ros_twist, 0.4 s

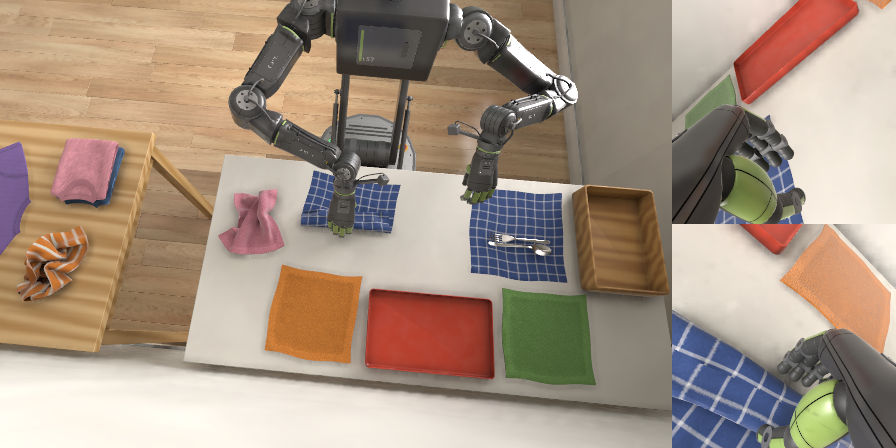R 519 -61 33, -14 0 -99, 99 0 -14, 55, tips 15 12 125, 21 82 126, 4 82 125, -12 83 121, -28 84 109. L 424 272 128, 1 0 -100, -100 0 -1, 30, tips 15 -24 124, 21 -69 125, 4 -70 125, -12 -70 122, -28 -72 109. Base. Camera 869 -60 1125, -29 -3 -96, -10 99 0

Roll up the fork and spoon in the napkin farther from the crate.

right_twist: {linear: {x: 0.003, y: -0.001, z: -0.025}, angular: {x: 0.00, y: 0.00, z: 0.00}}
right_gripper: {position: 0.055}
right_thumb: {thumb_x: 0.000, thumb_y: 0.000, thumb_z: 0.000}
right_index: {index_x: 0.000, index_y: 0.000, index_z: 0.000}
right_middle: {middle_x: 0.000, middle_y: 0.000, middle_z: 0.000}
right_ring: {ring_x: 0.000, ring_y: 0.000, ring_z: 0.000}
right_little: {little_x: 0.000, little_y: 0.000, little_z: 0.000}
left_twist: {linear: {x: 0.006, y: 0.022, z: 0.007}, angular: {x: 0.01, y: 0.03, z: 0.01}}
left_gripper: {position: 0.030}
left_thumb: {thumb_x: 0.000, thumb_y: 0.000, thumb_z: 0.000}
left_index: {index_x: 0.000, index_y: 0.000, index_z: 0.000}
left_middle: {middle_x: 0.000, middle_y: 0.000, middle_z: 0.000}
left_ring: {ring_x: 0.000, ring_y: 0.000, ring_z: 0.000}
left_little: {little_x: 0.000, little_y: 0.000, little_z: 0.000}
cmd_vel: {linear: {x: 0.000, y: 0.000}, angular: {z: 0.000}}
